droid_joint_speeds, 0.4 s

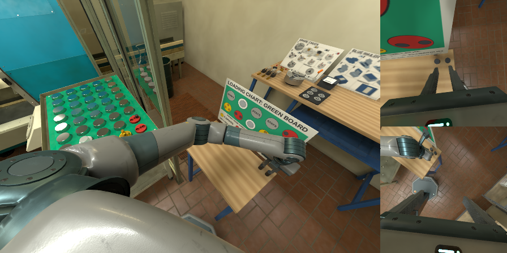R joints 131 75 -95 139 -57 104 -113, 333 -362 484, 0 0 -100, 0 -100 0, 128. L joints 59 -8 -83 82 45 -88 58, 542 -220 110, 22 -11 -97, -47 -88 -1, 33. Torso joints 942. Base. Head 25 50. Camera 125 28 763, 58 27 -77, 42 -91 0

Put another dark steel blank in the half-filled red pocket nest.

[0.00, -0.01, 0.00, 0.00, 0.00, 0.00, 0.00, 0.00, -0.03, -0.07, -0.02, -0.15, -0.03, 0.07, -0.04, 0.74, 0.000, 0.000, 0.000, 0.000, 0.00, 0.00]
